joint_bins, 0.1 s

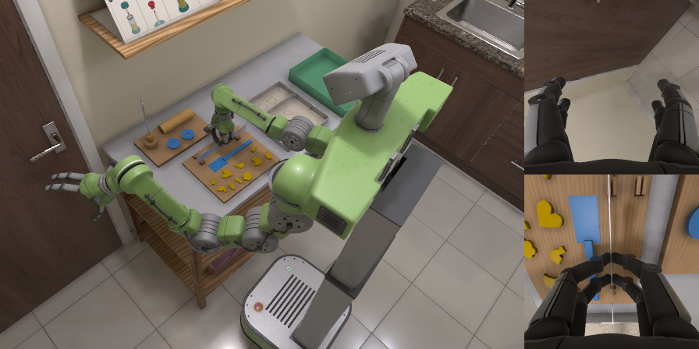R joints -9 11 56 33 43 -124 59, 586 -118 923, 0 0 -100, 99 -12 0, 0, tips 18 -6 146, 18 6 146, -18 5 146, -18 -6 146. L joints 30 22 31 99 135 127 133, 591 493 1212, 66 38 -65, -58 -29 -76, 126, tips 18 74 147, 18 -74 147, -18 -74 147, -18 74 147. Torso joints 769. Base. Camera -123 694 2190, 31 -50 -81, -79 -61 8

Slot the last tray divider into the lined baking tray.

136 118 137 133 132 123 123 1 128 128 128 128 128 128 128 128 128 128 128 128 128 128 128 128 128 128 128 255 128 128 128 128 128 128 128 128 128 128 128 128 128 128 128 128
